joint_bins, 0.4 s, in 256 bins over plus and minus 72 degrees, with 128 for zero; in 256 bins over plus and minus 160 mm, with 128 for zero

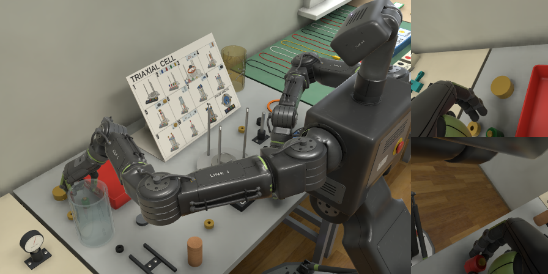R joints 74 17 -98 129 75 -53 -8, 175 68 31, 0 -1 -100, -50 87 -1, 14, tips 15 31 124, 24 61 125, 6 59 125, -9 40 61, -21 39 55. L joints 80 60 -87 81 49 -74 78, 574 469 66, 0 0 -100, -64 -77 0, 33, tips 15 -23 124, 24 -71 125, 6 -71 125, -10 -40 66, -21 -39 60. Torso joints 364. Base. Camera -288 909 965, 53 -59 -62, -74 -67 1

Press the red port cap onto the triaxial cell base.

127 123 137 141 96 110 190 0 128 128 128 128 128 128 128 128 128 128 129 126 128 129 126 128 128 128 128 128 128 128 88 128 128 128 128 128 128 128 128 128 128 128 128 128 128 128 128 128 128 128
